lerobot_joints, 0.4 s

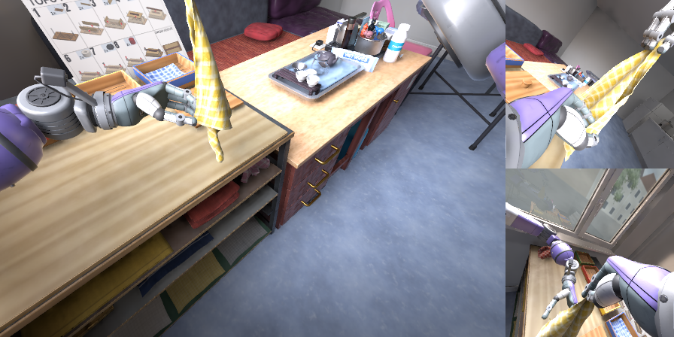R joints 135 3 -54 47 107 -90 -39, 569 90 377, -4 17 -98, -3 98 18, 0, tips 13 50 122, 22 51 126, 3 53 128, -12 47 122. L joints 87 60 -59 97 144 -39 5, 542 111 182, -28 -93 -26, -96 29 0, 20, tips 15 -29 125, 21 -64 125, 4 -64 125, -13 -64 121. Torso joints 298. Base. Head 0 50. Camera 197 0 434, 64 0 -77, 0 -100 0
{"right_j1.pos": 135.3, "right_j2.pos": 3.3, "right_j3.pos": -54.1, "right_j4.pos": 46.8, "right_j5.pos": 107.1, "right_j6.pos": -90.3, "right_j7.pos": -38.9, "right_grip.pos": 0, "right_thumb_x.pos": 12.9, "right_thumb_y.pos": 50.2, "right_thumb_z.pos": 121.7, "right_index_x.pos": 22.1, "right_index_y.pos": 50.6, "right_index_z.pos": 125.8, "right_middle_x.pos": 3.3, "right_middle_y.pos": 52.9, "right_middle_z.pos": 128.1, "right_ring_x.pos": -12.1, "right_ring_y.pos": 47.3, "right_ring_z.pos": 121.6, "left_j1.pos": 87.4, "left_j2.pos": 60.4, "left_j3.pos": -59.2, "left_j4.pos": 96.5, "left_j5.pos": 144.1, "left_j6.pos": -38.8, "left_j7.pos": 4.8, "left_grip.pos": 21, "left_thumb_x.pos": 14.8, "left_thumb_y.pos": -29.3, "left_thumb_z.pos": 124.7, "left_index_x.pos": 20.7, "left_index_y.pos": -64.2, "left_index_z.pos": 125.5, "left_middle_x.pos": 3.7, "left_middle_y.pos": -64.0, "left_middle_z.pos": 125.2, "left_ring_x.pos": -12.7, "left_ring_y.pos": -64.4, "left_ring_z.pos": 121.4, "t1.pos": 297.6, "forward.pos": 0.0, "left.pos": 0.0, "turn_left.pos": 0.0, "pan.pos": 0.1, "tilt.pos": 50.0}

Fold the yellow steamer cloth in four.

{"right_j1.pos": 135.3, "right_j2.pos": 3.3, "right_j3.pos": -54.1, "right_j4.pos": 46.8, "right_j5.pos": 107.1, "right_j6.pos": -90.3, "right_j7.pos": -38.9, "right_grip.pos": 0, "right_thumb_x.pos": 20.8, "right_thumb_y.pos": 83.6, "right_thumb_z.pos": 99.4, "right_index_x.pos": 18.2, "right_index_y.pos": 24.4, "right_index_z.pos": 111.1, "right_middle_x.pos": 4.8, "right_middle_y.pos": 35.3, "right_middle_z.pos": 117.4, "right_ring_x.pos": -12.1, "right_ring_y.pos": 47.3, "right_ring_z.pos": 121.6, "left_j1.pos": 87.3, "left_j2.pos": 60.3, "left_j3.pos": -59.6, "left_j4.pos": 97.8, "left_j5.pos": 143.4, "left_j6.pos": -37.5, "left_j7.pos": 5.5, "left_grip.pos": 13, "left_thumb_x.pos": 15.5, "left_thumb_y.pos": -36.3, "left_thumb_z.pos": 123.0, "left_index_x.pos": 20.7, "left_index_y.pos": -60.0, "left_index_z.pos": 124.9, "left_middle_x.pos": 3.7, "left_middle_y.pos": -61.9, "left_middle_z.pos": 125.1, "left_ring_x.pos": -12.7, "left_ring_y.pos": -59.4, "left_ring_z.pos": 121.4, "t1.pos": 297.6, "forward.pos": 0.0, "left.pos": -0.1, "turn_left.pos": 0.0, "pan.pos": 0.0, "tilt.pos": 50.0}
